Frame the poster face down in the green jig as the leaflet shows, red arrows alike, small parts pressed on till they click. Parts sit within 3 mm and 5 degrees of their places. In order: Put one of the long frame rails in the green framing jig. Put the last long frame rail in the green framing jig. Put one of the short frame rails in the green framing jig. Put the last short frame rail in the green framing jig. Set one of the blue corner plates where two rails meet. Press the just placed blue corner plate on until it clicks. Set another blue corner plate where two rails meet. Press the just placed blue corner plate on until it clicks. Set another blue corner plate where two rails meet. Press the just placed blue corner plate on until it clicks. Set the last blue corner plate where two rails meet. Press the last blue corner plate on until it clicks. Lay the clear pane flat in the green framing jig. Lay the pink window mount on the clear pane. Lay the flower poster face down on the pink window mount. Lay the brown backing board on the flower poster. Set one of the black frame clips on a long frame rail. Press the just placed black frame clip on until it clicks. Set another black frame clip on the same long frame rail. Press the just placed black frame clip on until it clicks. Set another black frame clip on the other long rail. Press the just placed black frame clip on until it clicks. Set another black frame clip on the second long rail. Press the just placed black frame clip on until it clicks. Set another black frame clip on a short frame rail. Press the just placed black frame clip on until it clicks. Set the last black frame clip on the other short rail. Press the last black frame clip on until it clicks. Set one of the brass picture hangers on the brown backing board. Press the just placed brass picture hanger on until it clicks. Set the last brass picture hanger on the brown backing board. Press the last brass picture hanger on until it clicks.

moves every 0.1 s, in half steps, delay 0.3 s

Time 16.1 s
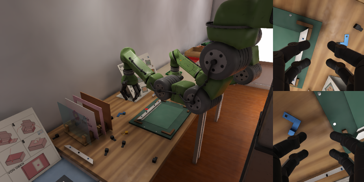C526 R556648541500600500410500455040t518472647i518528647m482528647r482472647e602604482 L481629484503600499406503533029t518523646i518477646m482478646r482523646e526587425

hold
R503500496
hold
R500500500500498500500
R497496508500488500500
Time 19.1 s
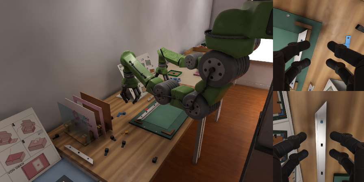C526 R538653585497600502583503444040t518472647i518528647m482528647r482472647e581585518 L481633483503600499406503533029t518523646i518477646m482478646r482523646e526591425

R467502435
R479504458
R492504478
hold
hold
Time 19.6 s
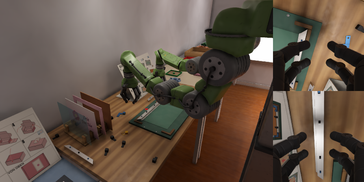C526 R530652571496600503583505444040t518472647i518528647m482528647r482472647e581590508 L481632483503600499406503533029t518523646i518477646m482478646r482523646e525591426

hold
R500516498t500503500i500497500m500497500r500503500
R500532500t500504499i500495499m500495499r500505499
R500538498t500511497i500484496m500484496r500516496
R500536498500500500500t500504500i500496500m500496500r500504500
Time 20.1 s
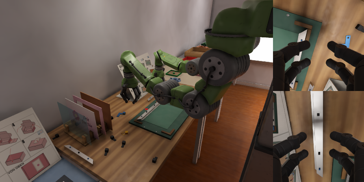C526 R529652569496600503582505444040t518472647i518528647m482528647r482472647e581591506 L481633484502600499406503533029t518523646i518477646m482478646r482523646e525592426

R500530498t500503501i500497501m500497501r500503501
R500520498500500500500t500501502i500499502m500499502r500501502
R503510496t500503501
R503502496t500505500i500496500m500496500r500504500
R501500496t500505500i500495500m500495500r500505500
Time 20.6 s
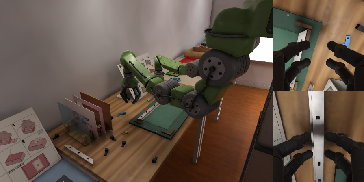C526 R529662569496600502583504444024t518479646i518520646m482519646r482481646e580594507 L481633484502600499406503533029t518523646i518477646m482478646r482523646e525592426

Rt500506500i500495500m500495500r500501500
Rt500507497i500490496m500490496r500510496
Rt500515493i500478490m500478490r500521490
Rt500522488i500468482m500468482r500532483
hold
